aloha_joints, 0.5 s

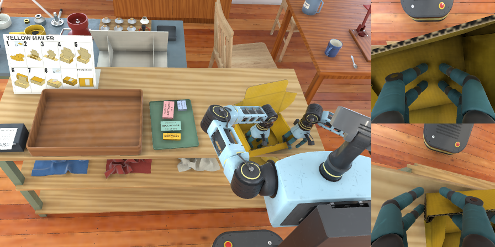R joints 50 41 -65 108 -114 90 135, 424 -127 46, -3 11 -99, -23 97 11, 26, tips 19 -24 130, 19 19 129, -19 27 130, -19 -24 130. L joints 85 19 -110 89 -95 69 161, 452 40 17, 0 1 -100, 3 100 1, 18, tips 19 18 130, 19 -17 130, -19 -18 130, -19 17 131. Torso joints 698. Base. Camera -372 525 1275, 60 -10 -79, -8 -99 7
[1.475, 0.325, -1.912, 1.550, -1.665, 1.203, 2.803, 0.17, 0.019, 0.018, 0.130, 0.019, -0.017, 0.130, -0.019, -0.018, 0.130, -0.019, 0.017, 0.131, 0.879, 0.721, -1.142, 1.881, -1.988, 1.579, 2.363, 0.23, 0.019, -0.024, 0.130, 0.019, 0.019, 0.129, -0.019, 0.027, 0.130, -0.019, -0.024, 0.130, 0.698, 0.000, 0.000, 0.000]

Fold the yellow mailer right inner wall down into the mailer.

[1.471, 0.325, -1.916, 1.547, -1.669, 1.199, 2.802, 0.19, 0.019, 0.019, 0.131, 0.019, -0.018, 0.131, -0.019, -0.019, 0.131, -0.019, 0.018, 0.131, 0.915, 0.675, -1.206, 1.874, -2.083, 1.658, 2.417, 0.08, 0.019, -0.015, 0.129, 0.019, 0.009, 0.128, -0.019, 0.012, 0.128, -0.019, -0.012, 0.127, 0.698, 0.000, 0.000, 0.000]
